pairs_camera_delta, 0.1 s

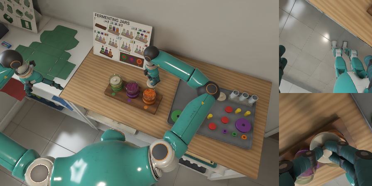R 71 -70 1045, 8 46 89, 57 71 -42, 4, tips 0 -12 144, 12 7 144, -12 12 146. L -453 -15 883, 6 46 89, 99 -13 0, 126, tips 0 75 145, 12 -74 147, -12 -74 147. Base. Camera 1088, -7 -45 -89

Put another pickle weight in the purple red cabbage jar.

R: position x=-56 y=-6 z=-7 rotation rx=+0.0 ry=-0.4 rz=-0.5 grip=-4 thumb thumb_x=+0 thumb_y=+17 thumb_z=-8 index index_x=+0 index_y=-9 index_z=-4 middle middle_x=+0 middle_y=-18 middle_z=-8 | L: position x=+0 y=+0 z=+0 rotation rx=+0.0 ry=+0.1 rz=+0.0 | base forward=+0 left=+0 turn_left=+0.0
